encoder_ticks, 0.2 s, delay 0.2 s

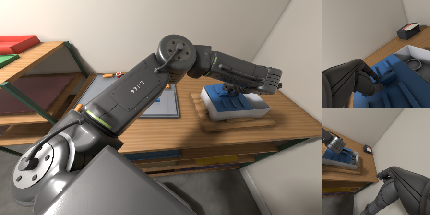R joints 15 132 17 108 -55 70 -153, 399 -318 389, 0 0 -100, 100 0 0, 81, tips 13 -10 103, 18 89 104, 3 90 105, -11 90 102, -24 88 86. L joints 107 -3 -115 66 70 -81 115, 642 -26 120, 21 -3 -98, -75 -64 -14, 0, tips 13 -30 104, 14 -47 106, 5 -38 53, -9 -36 47, -18 -35 43. Torso joints 625. Base. Head 33 48. Camera 119 41 473, 56 36 -75, 54 -84 0
2222,3548,2244,3282,1424,2848,304,81,13,-10,103,18,89,104,3,90,105,-11,90,102,-24,88,86,3265,2013,742,2801,2844,1127,3358,0,13,-30,104,14,-47,106,5,-38,53,-9,-36,47,-18,-35,43,625,0,0,2048,2421,2598

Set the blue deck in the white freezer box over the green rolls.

2224,3548,2244,3284,1423,2848,305,81,13,-10,103,18,89,104,3,90,105,-11,90,102,-24,88,86,3221,2023,765,2789,2823,1132,3349,0,15,-42,100,15,-36,102,5,-38,52,-9,-36,47,-18,-35,43,625,0,0,2048,2421,2598
